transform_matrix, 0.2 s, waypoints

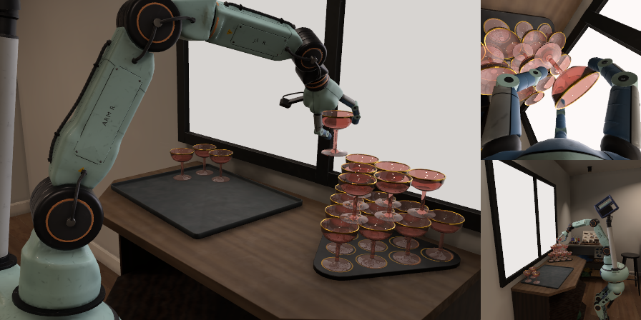R 624 -120 330, 64 10 -76, 76 11 64, 79, tips 0 -32 147, 50 26 148, -47 27 148. Base. Camera -383 -818 581, 67 69 -28, 72 -70 2
matrix: -0.154 0.756 0.636 0.624 0.988 0.113 0.104 -0.120 0.006 0.644 -0.765 0.330; gripper: 0.079; thumb: 0.000 -0.032 0.147; index: 0.050 0.026 0.148; middle: -0.047 0.027 0.148
base: 0.000 0.000 0.000

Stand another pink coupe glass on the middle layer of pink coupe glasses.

matrix: -0.119 0.761 0.638 0.633 0.993 0.090 0.078 -0.172 0.002 0.642 -0.766 0.335; gripper: 0.064; index: 0.045 0.026 0.148; middle: -0.042 0.026 0.148
